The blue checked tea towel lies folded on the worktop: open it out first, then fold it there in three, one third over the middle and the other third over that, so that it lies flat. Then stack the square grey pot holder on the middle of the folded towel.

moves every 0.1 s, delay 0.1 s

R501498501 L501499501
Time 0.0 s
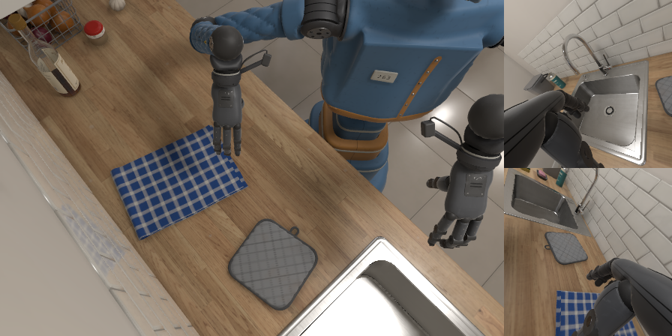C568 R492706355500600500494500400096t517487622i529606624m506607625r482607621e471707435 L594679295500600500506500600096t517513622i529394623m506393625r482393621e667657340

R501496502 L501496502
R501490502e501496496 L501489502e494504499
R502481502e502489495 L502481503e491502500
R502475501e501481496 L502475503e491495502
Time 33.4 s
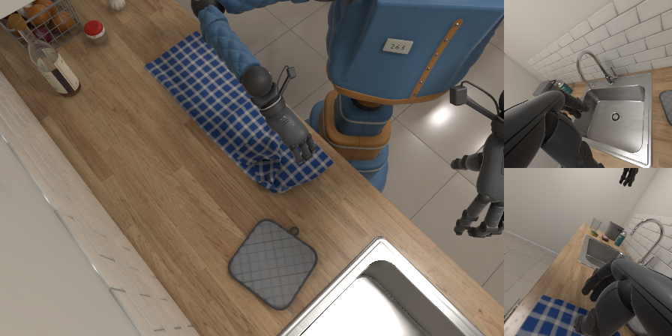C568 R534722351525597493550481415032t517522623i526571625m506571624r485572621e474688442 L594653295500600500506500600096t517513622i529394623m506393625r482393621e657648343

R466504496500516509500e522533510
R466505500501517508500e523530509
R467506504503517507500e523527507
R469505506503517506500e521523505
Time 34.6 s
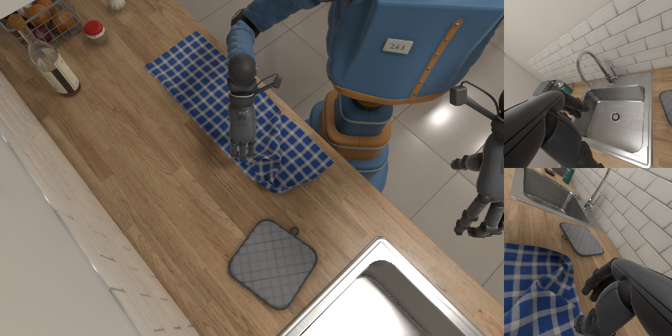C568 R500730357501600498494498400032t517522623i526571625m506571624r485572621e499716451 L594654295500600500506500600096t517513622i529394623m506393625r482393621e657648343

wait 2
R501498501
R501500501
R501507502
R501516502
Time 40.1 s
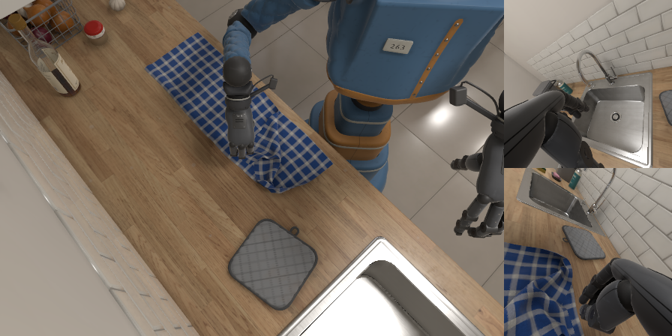C568 R499730354500600496501496400004t516536622i524557625m506556624r487555621e496715449 L594654294500600500506500600096t517513622i529394623m506393625r482393621e657648343

R511512513501511500500t500494501i501507500m500507500r499508500
R510514513501511500500i500504500m500504500r500505500
R507516510500508500500t500491501i501508500m500509500r499509500
R505519507500504500500t501490500i501509500m500510500r499510500
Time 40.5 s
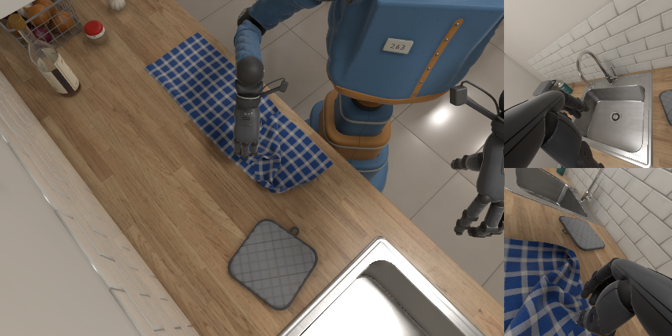C568 R503736359500600498486498401020t516529623i525565625m506564625r486565621e504718454 L594653295500600500506500600096t517513622i529394623m506393625r482393621e657648343

R503519504500502500500t501493500
R502517502
R501513500
R501509500
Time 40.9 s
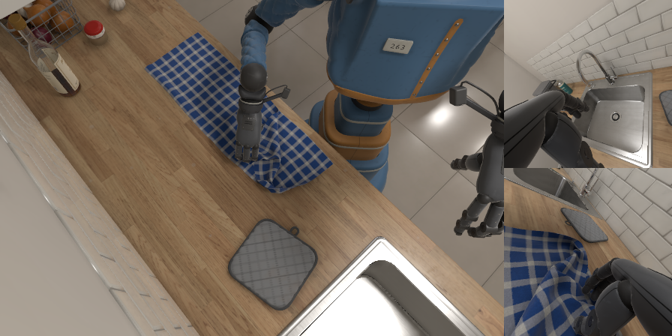C568 R503744360500600498483498401036t517521623i526574625m506574625r485574621e509720459 L594654294500600500506500600096t517513622i529394623m506393625r482393621e657648343

R501504501
Rt500501500i500499500m500499500r500499500
Rt500502500r500495500
Rt501511498i499493498m500497499r501493500
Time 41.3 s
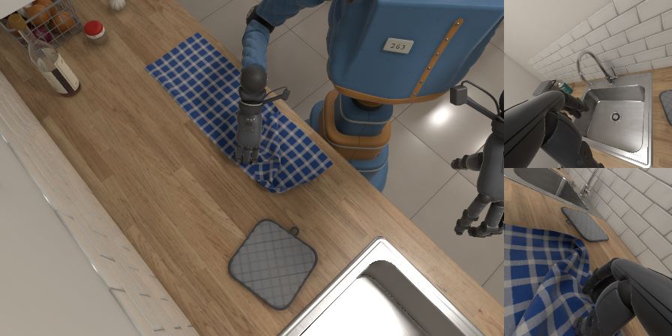C568 R503745360500600497483497401036t517520623i526573625m506573625r485573621e510720459 L594653295500600500506500600096t517513622i529394623m506393625r482393621e657648343

Rt502521496i499488498m500495499
Rt502525493i499486496m500493498
Rt503530488i499482494m500490497r500498500
Rt502519492i499486496m500492498r500496500
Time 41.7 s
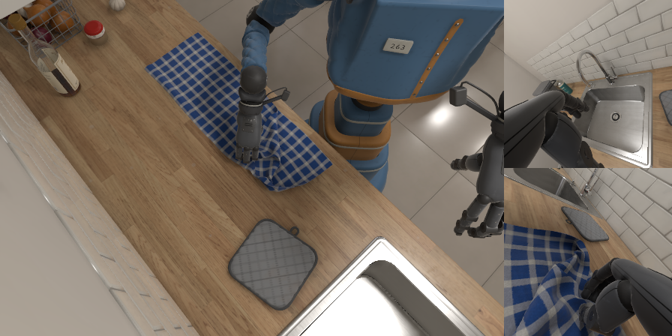C568 R503746360500600497483497401005t518542618i525560622m506566623r486567621e510720459 L594654294500600500506500600096t517513622i529394623m506393625r482393621e657648343

Rt501507498i499492499m500496500r500495500
Rt501510497i499490498m500495500r500496500
Rt501509497i499491498r500496500
Rt501513495i499488497m500494499r500496500
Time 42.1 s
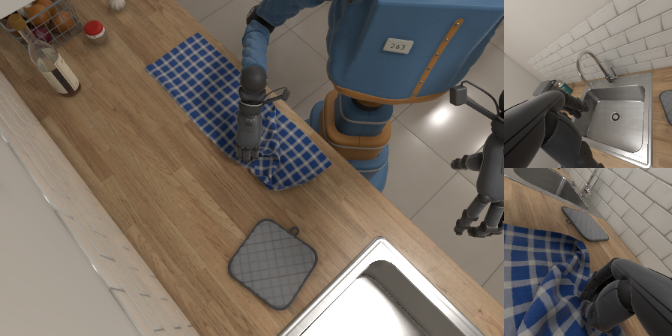C568 R503746360500600497483497401000t518544619i525559623m506562623r486562621e510720459 L594653295500600500506500600096t517513622i529394623m506393625r482393621e657648343

Rt501512496i499489497r500496500
Rt503523488i499482492m500490496r500496500
Rt504526485i498480491m500489495
Rt504527485i498479491
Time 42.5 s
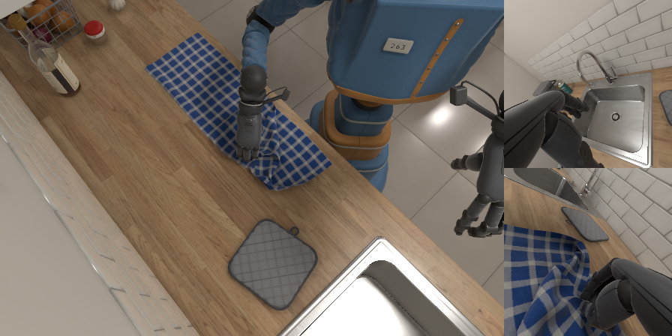C568 R503745360500600497483497401000t518544620i525559624m506561624r487557622e510720459 L594654295500600500506500600096t517513622i529394623m506393625r482393621e657648343

Rr500498499
Rt504527484i498478490m500488495
Rt504528484
Rr500499500
Ri498477490
Rm500488495r500498500
R501498502
R500491501m500488495e497502494
R500483499501499501500t504529483i498476489m500488495e493500491
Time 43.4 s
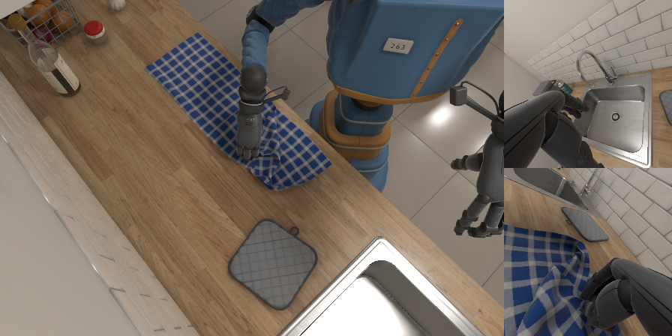C568 R504745360500600498483498401000t518544620i525559624m506560624r487554621e510720459 L594654294500600500506500600096t517513622i529394623m506393625r482393621e657648343

R500477497500497501500r500499500e487497488
R499474495499495500500t504530483
R498473492499494500500m500488495
R497471490499494500500
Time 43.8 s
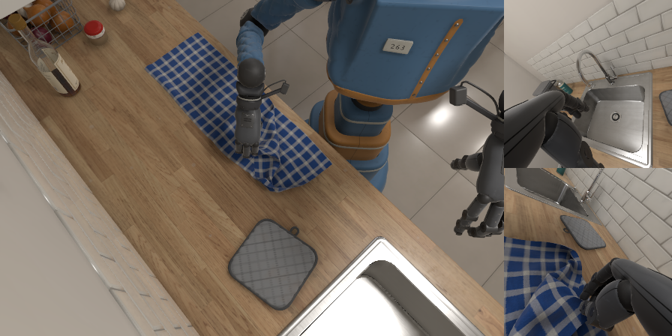C568 R503736358500600497488497401000t519544620i525559625m506559624r487553621e505719455 L594654295500600500506500600096t517513622i529394623m506393625r482393621e657648343

R497472491498494500500i498475489m500487494r500499500
R498475493498494500500
R499480495499495500500
R500488497t504531482i498475488m500487494
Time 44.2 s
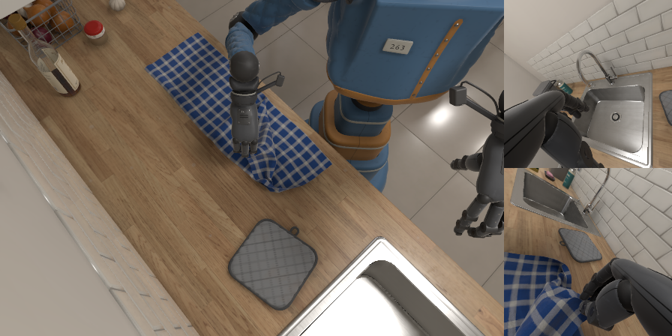C568 R501725354500600495497495400000t519544621i525559625m506559625r487553621e497716448 L594653294500600500506500600096t517513622i529394623m506393625r482393621e657648343

R500495499
R501498500r500499500
R501498501
hold
hold
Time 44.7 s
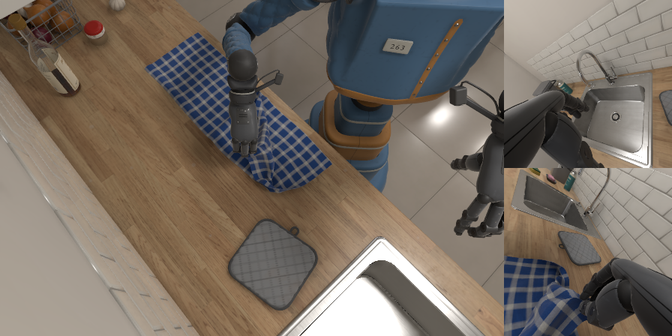C568 R501723353500600495498495400000t519544621i525559625m506559625r487552621e495715446 L594654294500600500506500600096t517513622i529394623m506393625r482393621e657648343

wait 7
R498493492499496500500
R494485481499492500500
R490479471499489500500
R487476465498486500500
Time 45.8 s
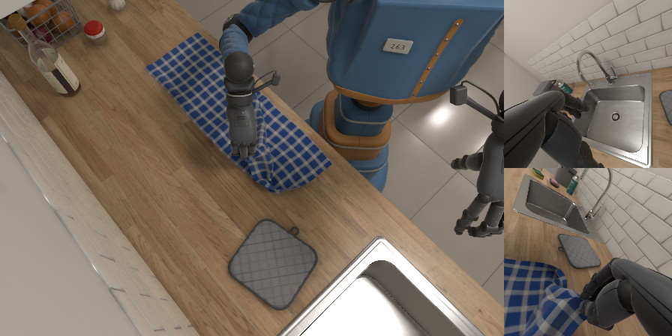C568 R499720349500600494504494400000t519544621i525559625m506559625r487552621e492713441 L594653295500600500506500600096t517513622i529394623m506393625r482393621e657648343

R485477462498485500500
R484483460498484500500e484479459
R484493458497485499500e492485460
R484504458497486499500e499489461
